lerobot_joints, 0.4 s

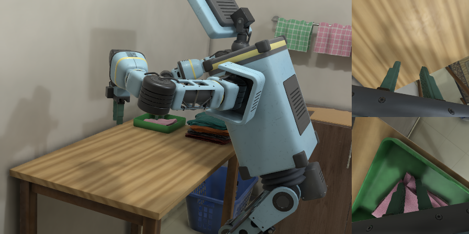R joints 119 47 -115 77 98 -64 73, 588 -356 828, 7 6 -100, -71 -70 -9, 21. L joints 126 73 -88 118 -82 99 -89, 417 367 1012, 0 0 -100, -71 71 0, 39. Torso joints 413. Base. Camera -375 1755 1461, 37 -89 -26, -91 -40 8
{"right_j1.pos": 118.6, "right_j2.pos": 47.4, "right_j3.pos": -114.5, "right_j4.pos": 77.4, "right_j5.pos": 98.4, "right_j6.pos": -63.5, "right_j7.pos": 73.1, "right_grip.pos": 19, "left_j1.pos": 126.0, "left_j2.pos": 73.4, "left_j3.pos": -88.0, "left_j4.pos": 118.3, "left_j5.pos": -82.1, "left_j6.pos": 98.9, "left_j7.pos": -89.3, "left_grip.pos": 35, "t1.pos": 413.3, "forward.pos": 0.0, "left.pos": 0.0, "turn_left.pos": 0.0}

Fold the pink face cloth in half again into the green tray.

{"right_j1.pos": 118.5, "right_j2.pos": 48.1, "right_j3.pos": -114.6, "right_j4.pos": 78.0, "right_j5.pos": 98.1, "right_j6.pos": -63.3, "right_j7.pos": 73.0, "right_grip.pos": 15, "left_j1.pos": 126.0, "left_j2.pos": 73.3, "left_j3.pos": -88.0, "left_j4.pos": 118.3, "left_j5.pos": -82.1, "left_j6.pos": 98.9, "left_j7.pos": -89.3, "left_grip.pos": 35, "t1.pos": 413.2, "forward.pos": 0.0, "left.pos": 0.1, "turn_left.pos": 0.0}
